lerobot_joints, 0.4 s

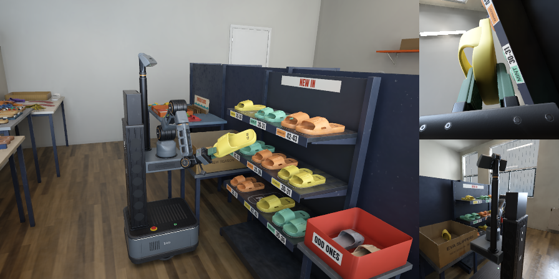R joints 85 41 117 -40 -100 -37, 226 -498 891, 69 -56 45, 66 24 -71, 23. Torso joints 327. Base. Camera -360 -1817 1375, 37 89 -27, 93 -37 3
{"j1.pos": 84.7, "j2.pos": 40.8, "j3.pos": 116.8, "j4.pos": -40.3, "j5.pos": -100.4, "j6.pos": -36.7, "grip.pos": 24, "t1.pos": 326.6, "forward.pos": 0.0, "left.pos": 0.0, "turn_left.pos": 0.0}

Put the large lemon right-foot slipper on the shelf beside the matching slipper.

{"j1.pos": 89.1, "j2.pos": 59.4, "j3.pos": 104.5, "j4.pos": -51.9, "j5.pos": -102.0, "j6.pos": -49.3, "grip.pos": 1, "t1.pos": 326.6, "forward.pos": 0.0, "left.pos": 0.0, "turn_left.pos": 0.0}
